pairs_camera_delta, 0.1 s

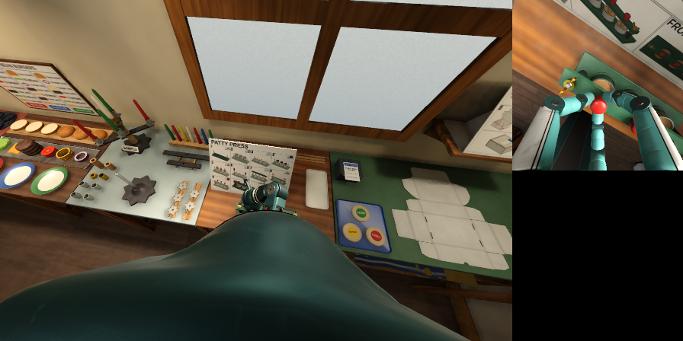R -26 173 806, -13 47 87, 98 19 5, 16, tips 0 -15 151, 15 8 151, -15 9 151. Base. Camera 887, 0 -51 -86

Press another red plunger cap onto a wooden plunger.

position x=+0 y=+0 z=+0 grip=+1 thumb thumb_x=+0 thumb_y=-1 thumb_z=+0 index index_x=+1 index_y=+1 index_z=+0 middle middle_x=-1 middle_y=+1 middle_z=+0 | base forward=+0 left=+0 turn_left=+0.0
